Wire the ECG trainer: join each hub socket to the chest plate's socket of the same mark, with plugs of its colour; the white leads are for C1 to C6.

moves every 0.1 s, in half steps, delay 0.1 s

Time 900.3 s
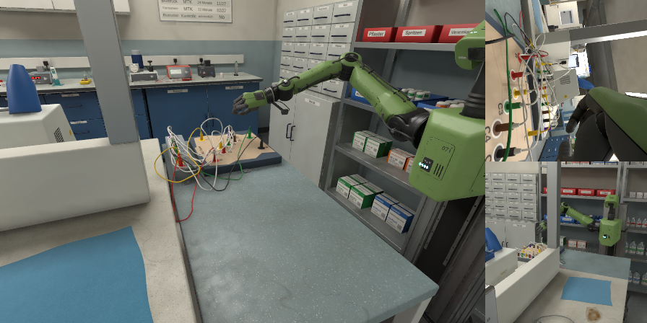C526 R494570499425561527445465424006t518532606i518562608m506544574r490541566e609527523

R519472513495466491500
R523474513497466490500
R528478516501468491500
R532480519507466489500
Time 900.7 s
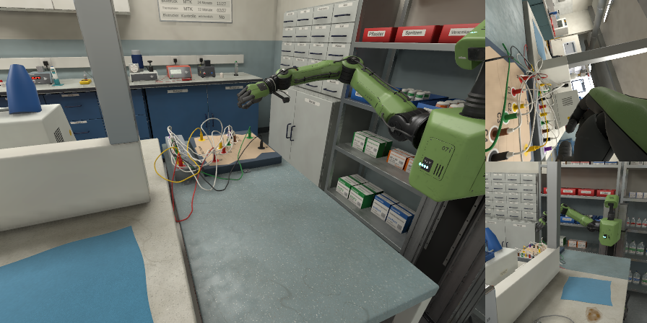C526 R498564501425566507462466414006t518532606i518562608m506543574r490541566e613531527

R535484522509466489500
R539488523511466490500
R542494526513464489500
R547498529513464489500
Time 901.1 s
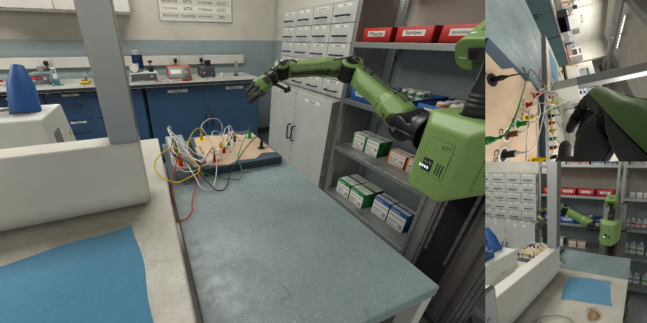C526 R506562506430571493483474405006t518532606i518562608m506543574r490541566e613531527

R550502530512464492500
R555508533510462492500
R558514536510462492500
R559520538507462496500
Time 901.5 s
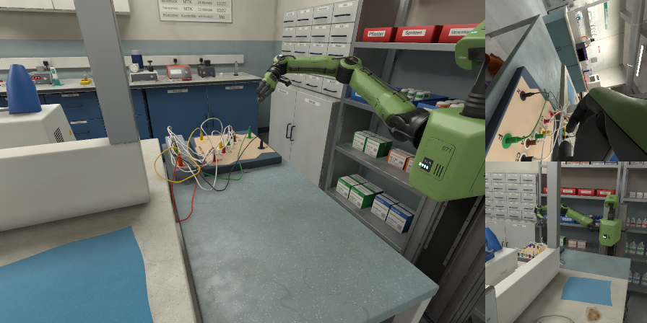C526 R517562512437575481508482402006t518532606i518562608m506543574r490541566e611531526

R558528536506462498500
R555542533504462499500
R547548529502466499500
R529534518502480499500
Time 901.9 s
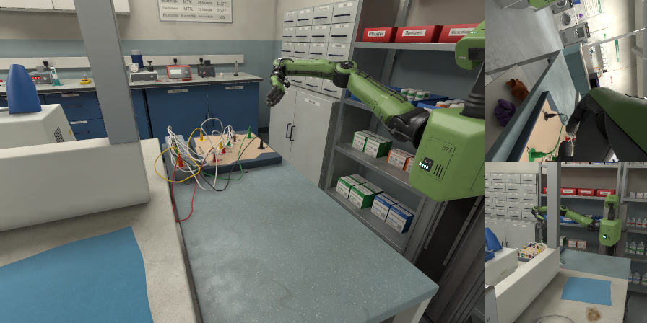C526 R529569519444577468534486407006t518532606i518562608m506543574r490541566e609535527

R512514505501492497500
hold
hold
hold
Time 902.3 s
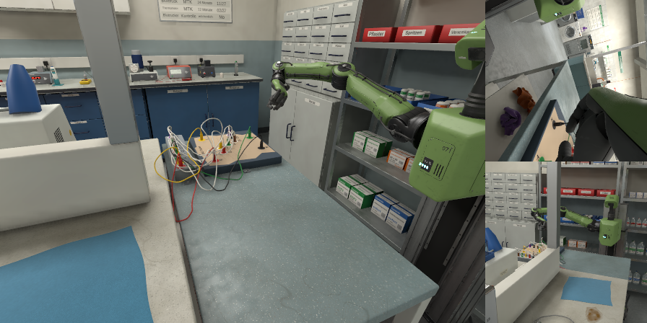C526 R532572520447577465540486409006t518532606i518562608m506543574r490541566e608537527

hold
B503500504
R500498500 B511500518
R497500499 B522501537
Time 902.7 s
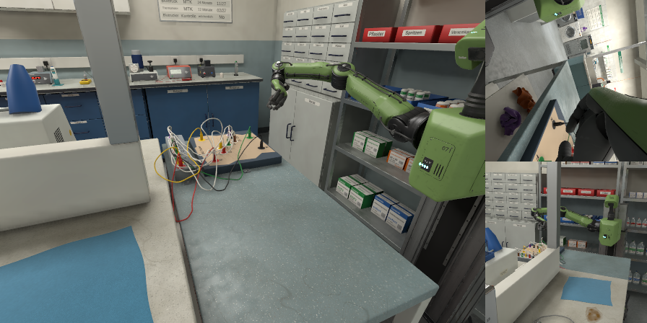C526 R531572519447577464540486410006t518532606i518562608m506543574r490541566e607537527

R492502494500500500500 B531502554
B537502562
R498500494 B538502561
B534502556
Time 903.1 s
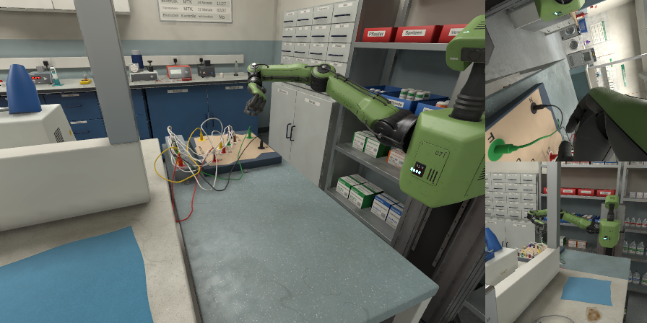C526 R504572492453577457554486417006t518532606i518562608m506543574r490541566e582537514

B526501544
R503498501 B516501525
hold
R504498507
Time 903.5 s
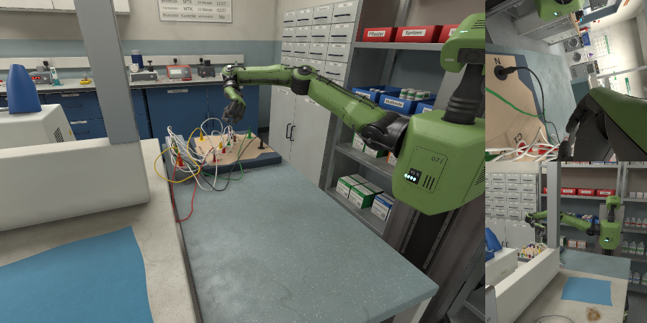C526 R487572470459577452563486423006t518532606i518562608m506544574r490541566e559537498

hold
R501500502
hold
hold
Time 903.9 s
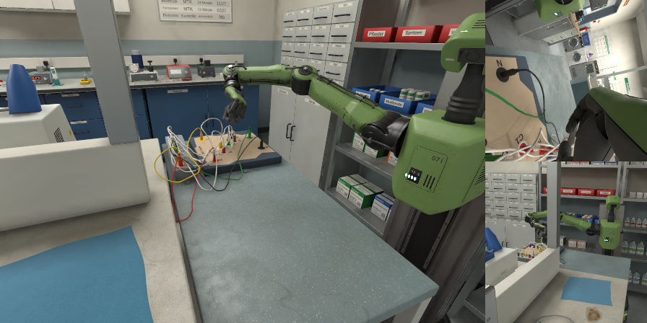C526 R488572471458577452562486423006t518532606i518562608m506544574r490541566e559537498

hold
R490512503501502504500
R479528507504506505500
R475540508504508507500
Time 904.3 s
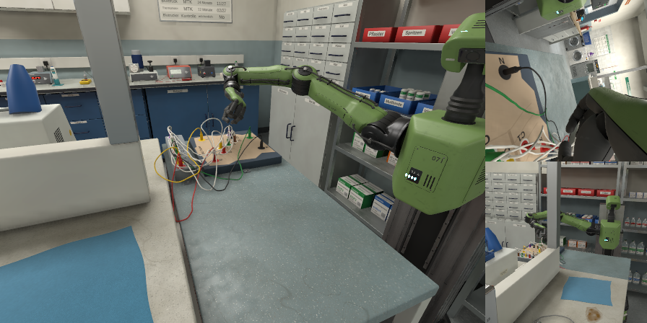C526 R487574472457577453562487422006t518532606i518562608m506544574r490541566e559538498

R475546508504506507500
R483542506504504505500
R490532501
R496518499
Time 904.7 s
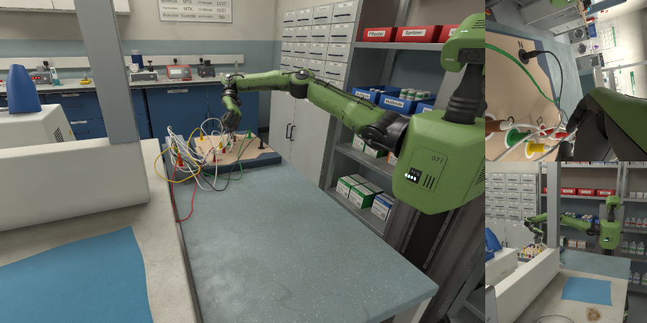C526 R482583474452576457559492420006t518532606i518562608m506544574r490541566e558541498

hold
R500500500
hold
R499500498500500500500
R494508496500504500500
R489518493500508500500
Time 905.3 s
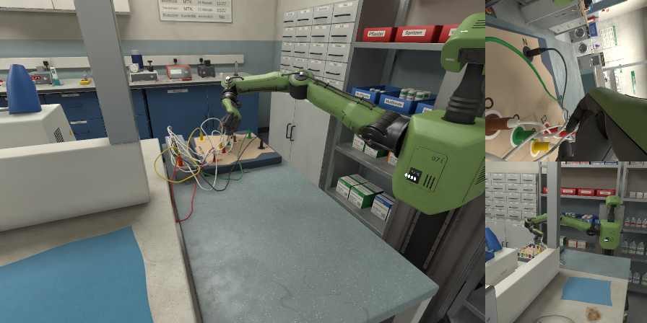C526 R482584473451576457559492419006t518532606i518562608m506544574r490541566e557542498

R486524490500510500500
R486524490500510500500
R489520491499508503500
R491514492499506503500
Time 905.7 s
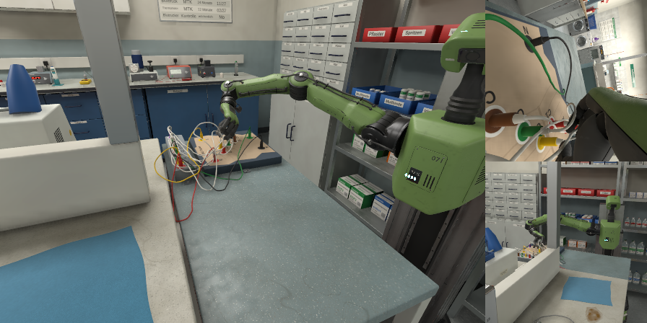C526 R479589472449576460553492416006t518532606i518562608m506543574r490541566e557543499

R494506496
R497502499500502500500
hold
hold
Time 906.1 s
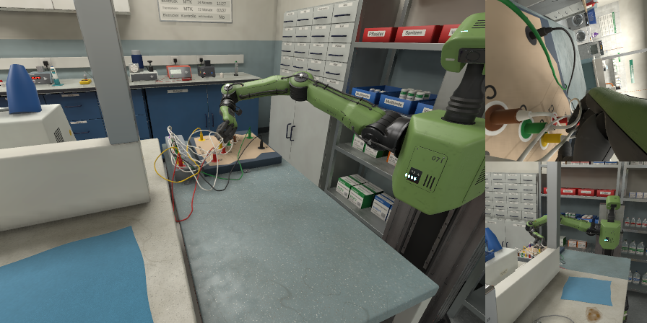C526 R478591471447575461551492414006t518532606i518562608m506543574r490541566e558543500

Rt500501500i500498500
Rt500505500i500495500
hold
Ri501495500
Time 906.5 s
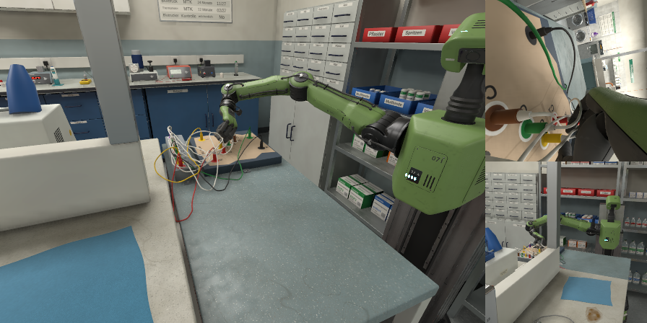C526 R478591471447575461551492414004t518533606i518561608m506543574r490541566e558544500

Ri501495500
Rt500501500i501495500
Rt500496500i500495499
Rt500502498i500496497r500500499
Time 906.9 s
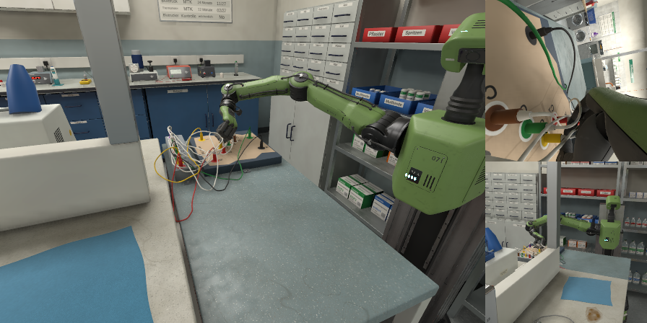C526 R478591471447575461551492414000t518536606i519555609m506543574r490541566e558544500

Rt501509495i502492494m500500497r500500497
Rt502514493i503488492
Ri502487492m500500497r500500497
Rt502514492m500500497r500500497
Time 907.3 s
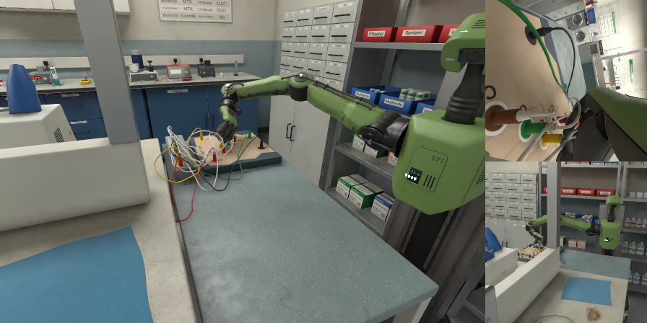C526 R478590471447575461551492414000t518536606i520554608m506544572r490541564e558543500

Ri503486491m500500497r500500497
Rm500500497r500500497
Rm500500497r500501497
hold
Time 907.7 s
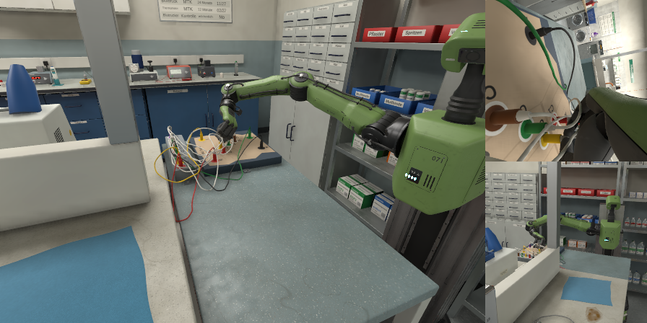C526 R478590471447576461551492414000t517537606i519554608m506544568r490541560e558543500

Rm500500497r500501498
hold
R498504501500502500500m500500497r500501498
R496508501501502497500
R496512501501504497500
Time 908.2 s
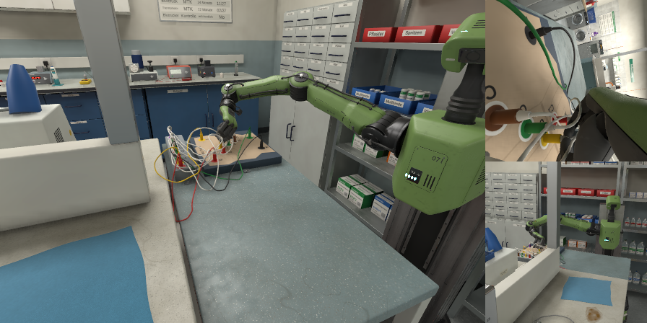C526 R478590471447576462550492414000t517537606i519554608m506544564r490542556e558543500

R496516501m500501499
hold
hold
hold
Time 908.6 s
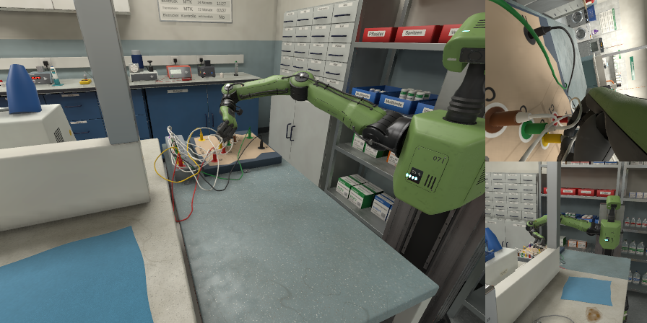C526 R478591471447576463549492413000t517537605i519554608m506545563r490543556e557543499

R497506499t502513493i503486491
R497500499500498500500t502507496i502493494m500499504r500499503
R497498499t501498501i500504498m500500507r500498507
R500496500t500493501i498509499m500499510r500499507
R508486506497498499500t499492502i498510500m500499509r500499506
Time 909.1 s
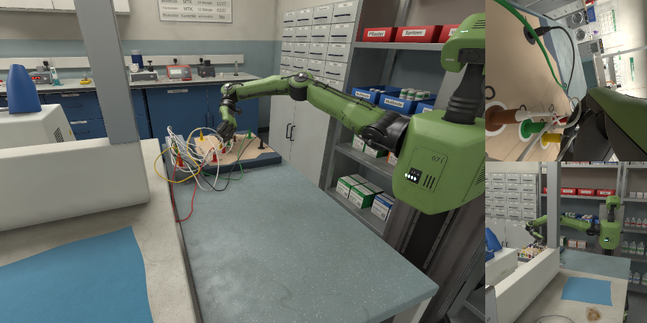C526 R478591471447576463550492414000t518537605i519555607m506544566r490541559e557543499

R516472510497494497500t500494501r500499504
R521454514497490497500t500498500i500502500
R524442515499488498500m500501500r500500501
R521438514503486501500
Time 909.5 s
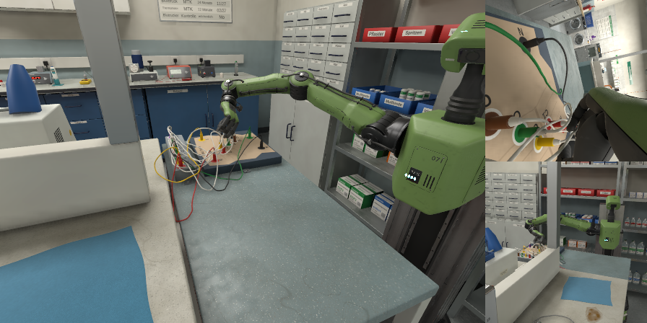C526 R480585473450576459553490416009t518530607i518565608m506543575r490540566e558542499

R518444509503486503500
R509466503
hold
R500500500
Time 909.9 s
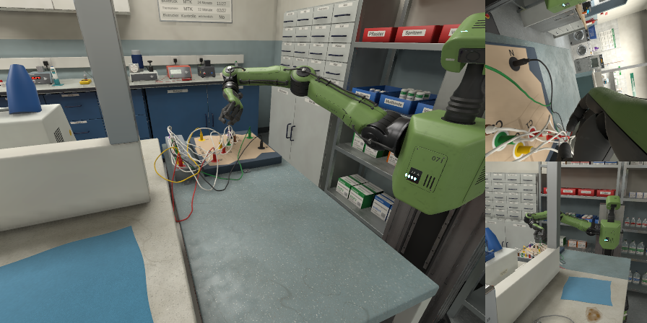C526 R484574475453576456560492421009t518530606i518564607m506544575r490540566e558538497

hold
R498498501502502499500t500502500i500497500
R485488501505512496500t500504499i500497499m500500499
R473476500510526492500t500502500i500498500
